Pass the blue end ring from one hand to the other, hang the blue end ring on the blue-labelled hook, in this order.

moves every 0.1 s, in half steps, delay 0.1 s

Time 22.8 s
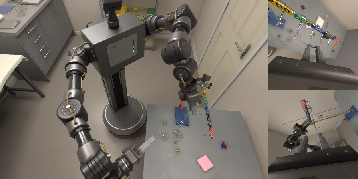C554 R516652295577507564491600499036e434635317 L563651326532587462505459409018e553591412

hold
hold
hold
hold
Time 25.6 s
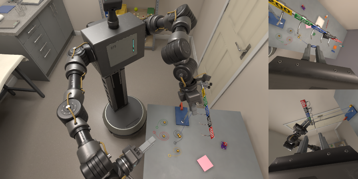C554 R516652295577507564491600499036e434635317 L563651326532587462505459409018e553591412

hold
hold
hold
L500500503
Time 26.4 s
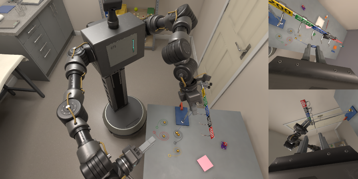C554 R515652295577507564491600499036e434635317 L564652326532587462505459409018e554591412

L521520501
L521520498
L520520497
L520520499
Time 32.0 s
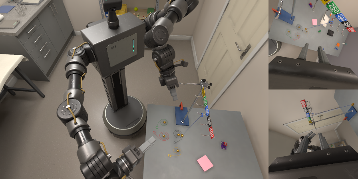C554 R516652295577507564491600499036e434635317 L545651346532587462505459409033e553577424

hold
hold
hold
hold
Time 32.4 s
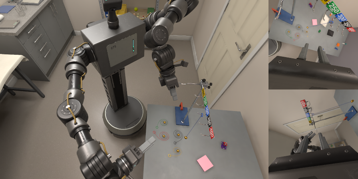C554 R516652295577507564491600499036e434635317 L545651346532587462505459409033e553577424

done
